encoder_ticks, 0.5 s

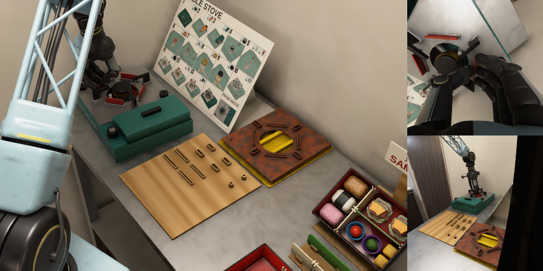R joints -19 50 26 88 -31 41 -55, 692 462 110, 10 7 -99, -38 92 3, 0, tips 0 -12 176, 30 10 178, 0 10 178, -30 9 178. Torso joints 588. Camera -116 -457 969, 61 41 -68, 56 -83 1
1833,2620,2344,3054,1701,2514,1425,0,0,-12,176,30,10,178,0,10,178,-30,9,178,588

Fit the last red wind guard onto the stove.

1847,2659,2372,2990,1737,2610,1382,0,0,-5,173,30,6,177,0,6,176,-30,5,177,588
